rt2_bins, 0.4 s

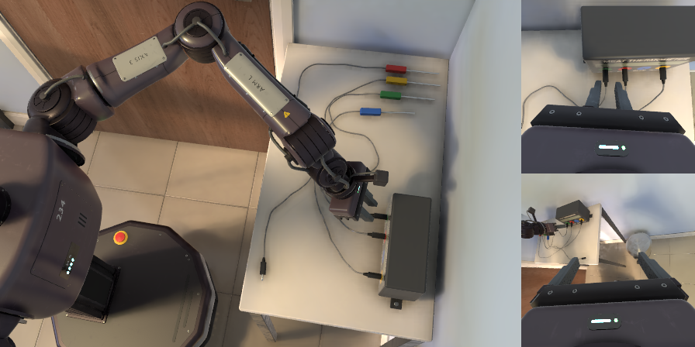R 416 -263 312, 57 38 -73, 13 -92 -37, 110. L 672 205 79, 50 -6 -86, -12 -99 1, 25. Base. Camera 590 -180 1220, -13 35 -93, 98 18 -7

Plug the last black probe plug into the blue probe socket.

0 128 128 128 128 128 128 0 92 107 132 128 127 74 198 128 128 128
